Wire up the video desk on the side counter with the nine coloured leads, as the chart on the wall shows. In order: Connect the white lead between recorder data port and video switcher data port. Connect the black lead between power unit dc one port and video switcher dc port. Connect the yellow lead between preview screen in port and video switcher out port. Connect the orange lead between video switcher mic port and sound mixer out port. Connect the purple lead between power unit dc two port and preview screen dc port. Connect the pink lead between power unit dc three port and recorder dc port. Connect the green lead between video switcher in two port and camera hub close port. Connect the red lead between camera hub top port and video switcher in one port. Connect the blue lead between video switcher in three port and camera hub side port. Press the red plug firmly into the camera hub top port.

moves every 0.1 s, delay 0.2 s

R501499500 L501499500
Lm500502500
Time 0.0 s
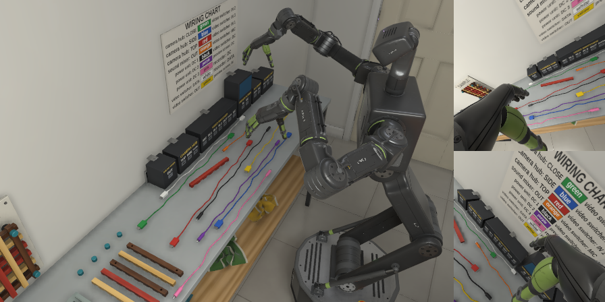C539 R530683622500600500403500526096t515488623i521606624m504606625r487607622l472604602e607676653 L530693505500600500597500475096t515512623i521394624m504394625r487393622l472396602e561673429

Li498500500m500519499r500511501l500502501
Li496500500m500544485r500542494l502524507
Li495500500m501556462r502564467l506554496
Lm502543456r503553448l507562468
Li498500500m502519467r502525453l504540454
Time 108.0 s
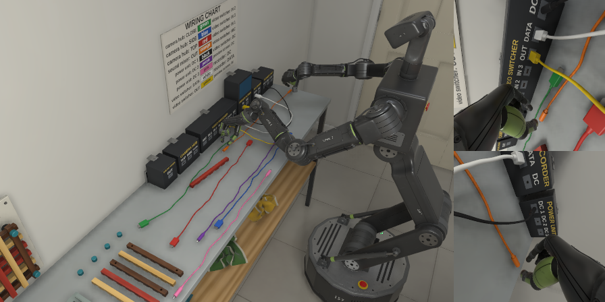C539 R585762717531580552414500552009t515529624i515563625m506543575r490540566l478539559e667720678 L494762588463579452579500438009t515470624i516436626m506456574r490460566l479461559e566732529

R500498498
hold
hold
R499500498503500498500 L501501499498500502500
R498502498506501496500 L501503498495499504500
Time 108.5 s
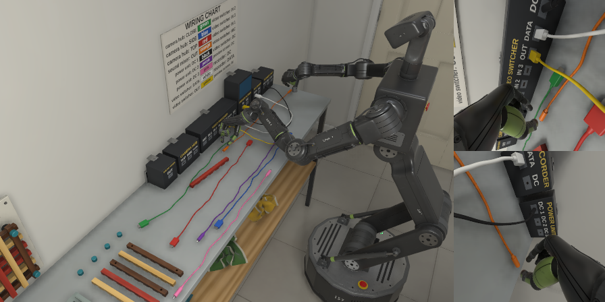C539 R584762717531580552414500552009t515529624i515563625m506543575r490540566l478539559e667720678 L494762588463579452579500439009t515470624i516436626m506456574r490460566l479461559e566732529

R496504497510502494500e483501494 L501506498491498507500
R496505497512503493500 L501508498489498508500
R496508496513503492500 L501510498488498509500
R496510496512503492500 L501511498489497509500
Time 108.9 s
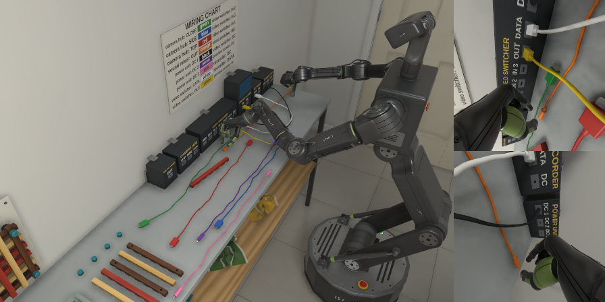C539 R583764717539569561416500554009t515529624i515563625m506543575r490540566l478539559e661721675 L494765587457569442580500441009t515470624i516436626m506456574r490460566l479461559e567732532

R498510497509502494500 L501512499492498506500
R500510498506501497500 L501511499495499504500
R501508499503500499500 L501507499
R501504499 L502504499499500501500
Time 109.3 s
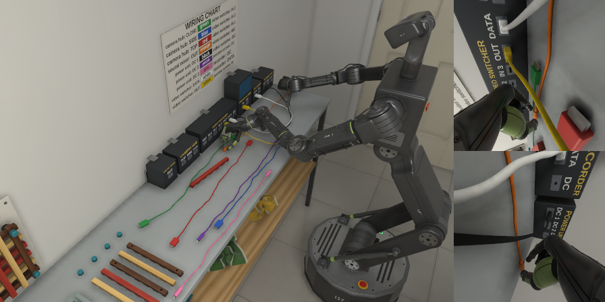C539 R582768716547557567418500557009t515529624i515563625m506543575r490540566l478539559e655723672 L494769587453558433582500443009t515470624i516436626m506456574r490460566l479461559e569733537

R501501499
L501501499i499500500
hold
Ri500501500
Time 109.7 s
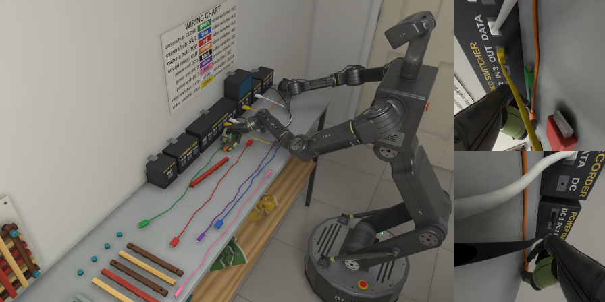C539 R582770716547556568418500557009t515530624i515563625m506543575r490540566l478539559e655725670 L494771587452555432582501443009t514470624i515436626m506456574r490460566l479461559e570733538

Rt500506500i500496500 Lt501496501i501506500
R501499500
R502499501 Lt501495500i501507499
Rt500505500i501494500 Lt501493499i501509499
Rt500505500i501495500 Lt501493499
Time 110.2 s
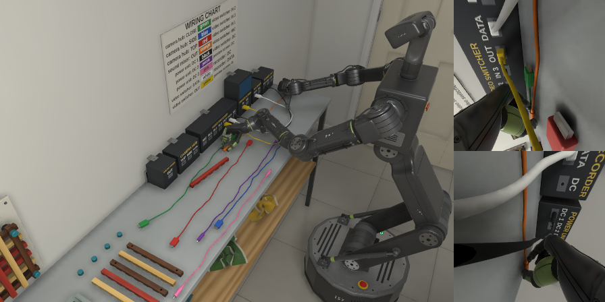C539 R582770716547556568418500557002t515535625i515561626m506543575r490540566l478539559e655725671 L494770587452555432582501443005t514467625i515439626m506456574r490460566l479461559e570733538

Rt501505498i501494498m500500499 Lt500497500
Rt502514494i503486494m500500497r500500498l501501498 Lt501492497i502511496m500500499r500500499
Rt503522490i504477489r500500497 Lt502482493i504520491m500500497r500500497l501500497
Rt503524490i505476489m500500497l501501497 Lt503475489i505527487
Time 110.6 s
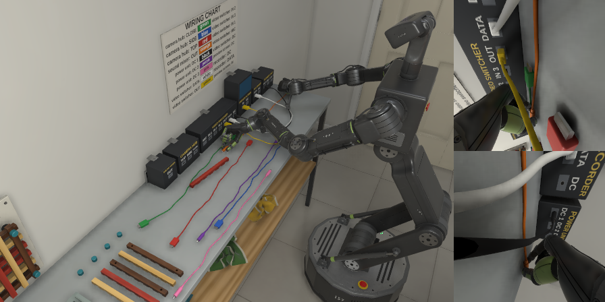C539 R582770717547556568418500557000t515536624i516559626m506544574r490540566l479539559e655725671 L494770587452555432582501443001t515465625i516441627m506456574r490460566l479461559e570733538

R501501498500500499500m500500497r500500497 Lm500500497r500500497
Ri501476489m500500497r500500497l500500498 Lt503476490m500500497r500500497l501500498
Rt504519493i504480492m500500497l500500498 Lm500500497r500500497l500500498
R500498499t505522490i505476489m500500497r500500497l500500498 L501501498m500500497r500500497l500500498
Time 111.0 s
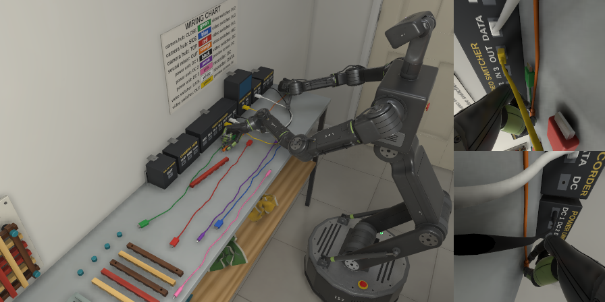C539 R583770717547555569418500557000t514538624i516558625m506544570r490540562l479540556e655725670 L494770587452555432582501443000t515463624i516442626m506456571r490460562l479461556e570733538

R500497499m500500497l500501498 L501499498m500500497r500500497l500500498
R500494499m500500497r500501497l500501498 L502496498
R500487498t504516494i503483493m500500497r500501497l500501498 L505489497m500500497r500499497l500499498
R501482496t503509498i502489497m500500497l500501498 L509482496t503483494i503520492m500500497l500499498
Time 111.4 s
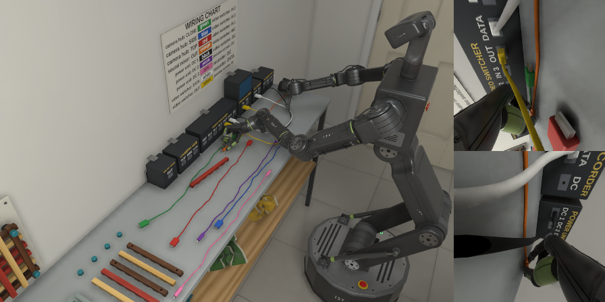C539 R582769717547555569418500557000t514538623i516558625m506544566r490540559l479541553e655724671 L494770587452555432582500443000t515463624i517442626m506456567r491460559l479461554e570733538

R504476493r500501498l500501498 L515476494t502490497i501513496
R506471490m500501498 L521471491i500513495m500499497r499499499l500499499e494498486
R510468487r499501499 L526467490t503488496i498514494
R513465485 L528464488t504484494i502517493r499499499l500499499
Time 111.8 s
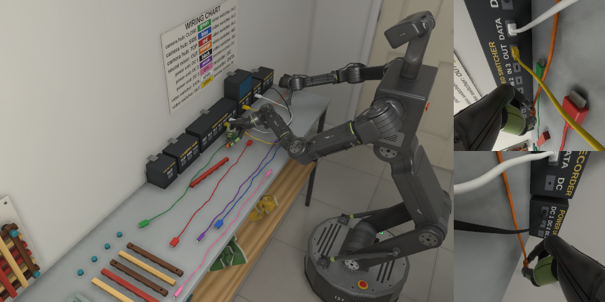C539 R584760714547555569417500556000t516536624i516558626m507544563r490542556l478542551e657722673 L500760585452556432582501443000t514464624i517442626m506456564r490459557l479460552e568734532

R516464484500500500500t501512496i501489496r499501500e511487511 L530464487500500499500t503481493i503518493r500498499
R518463483500499500500t501515494i502486494r500501500 L530462486500501499500t502479492i503520492
R521463482500497500500t502517493i503484493 L530462486499502500500t502477491i504523490
R523462481500496499500t502519492i504481492 L530462486499504500500t502475489i505525488
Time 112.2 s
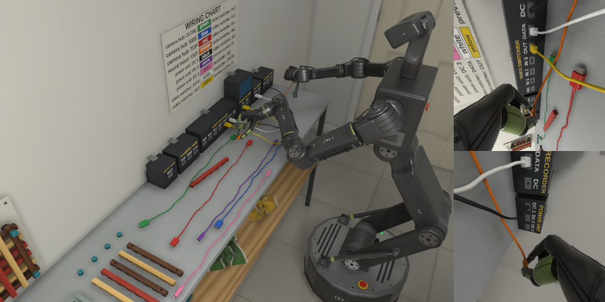C539 R589747708546556569417499556000t516536624i516558626m507545563r490542556l478542551e661718677 L511747581452556433581501442000t516464624i516443626m506455562r490458556l478459551e567734527

R525461481500495499500t502521491i504479491 L530462486500505500500
R526462481499494500500t501523490i503476489 L530461487500506500500e516518510
R526462480499494500500 L530460486499506500500e539539530
R526462481500494499500t503522491 L529464485499505499500e546537541
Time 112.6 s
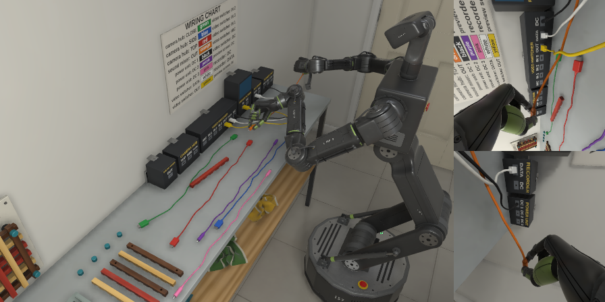C539 R601728699539556573412499548000t516538624i520558625m507545563r490543556l478542551e672711682 L526728575445556438576501435000t517463624i516443626m506455562r490457556l478459551e568736524

R523466483500494499500 L526467486499504500500e539522541
R519471485500495500500 L522472488499504500500e531511538
R513479489500497500500 L515480491499503500500e521505529
R508486492e504489503 L509487494e513501519
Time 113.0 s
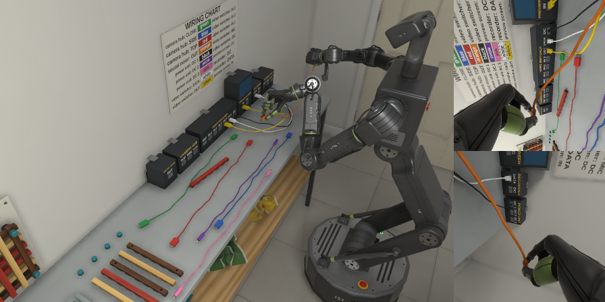C539 R611714692532556577408499539000t515538624i518558625m507545563r490543556l478542551e678705685 L537714569441556442570501429000t517463624i516443626m506455562r490457556l478459551e585747540

R504493495500499499500t504519492i502479491 L504493496t500479491i504522490e506500509
Rt503512496i500487495r500501499 Lt500486495i503515494
R500499498t503509497i500490496 Lt499489497i502512496
hold
